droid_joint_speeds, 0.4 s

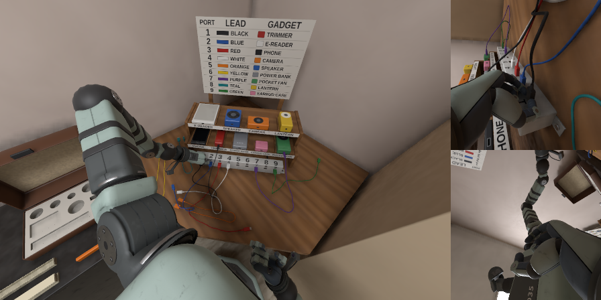R joints -6 28 130 111 23 -64 29, 230 8 1011, 13 1 99, -20 98 1, 14, tips 15 21 91, 14 58 92, 6 36 62, -9 34 55. L joints 143 61 -38 110 -39 -5 -137, 391 436 836, 49 24 -84, -48 88 -3, 7, tips 18 -26 91, 15 -52 92, 5 -38 53, -8 -36 47. Torso joints 733. Base. Head 40 49. Camera 111 51 1463, 50 42 -76, 64 -77 0

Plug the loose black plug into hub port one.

[0.00, 0.00, 0.00, 0.00, 0.00, 0.00, 0.00, 0.83, 0.000, 0.000, 0.000, 0.000, 0.000, 0.000, 0.000, 0.000, 0.000, 0.000, 0.000, 0.000, 0.00, -0.07, -0.05, 0.04, 0.02, -0.07, 0.03, 0.84, -0.004, 0.012, 0.000, -0.003, -0.016, -0.003, 0.000, 0.001, 0.010, 0.000, 0.003, 0.006, 0.000, 0.000, 0.000, 0.000, 0.00, 0.00]
